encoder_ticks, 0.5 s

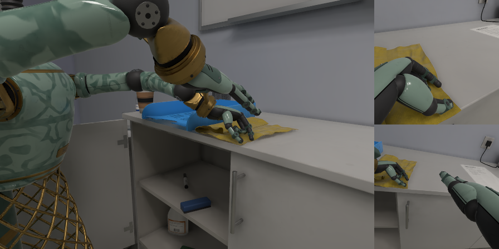R joints 112 61 85 74 123 65 -170, 475 -229 433, -8 54 -84, 98 20 4, 24, tips 47 87 63, 23 120 81, 4 127 88. L joints 97 4 76 58 -126 -47 123, 600 -33 342, 37 -59 -72, -85 -53 0, 16, tips 14 -20 105, 13 -59 106, 5 -37 62. Torso joints 424. Camera 431 -611 508, 4 98 -22, 100 -4 -1
3320,2746,3020,2892,3451,2785,118,24,47,87,63,23,120,81,4,127,88,3148,2098,2917,2713,611,1513,3450,16,14,-20,105,13,-59,106,5,-37,62,424

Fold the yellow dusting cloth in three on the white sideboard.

3318,2741,3020,2884,3453,2786,115,24,47,87,63,23,120,81,4,130,85,3139,2087,2918,2671,635,1529,3414,2,12,-29,105,13,-48,106,5,-37,62,423
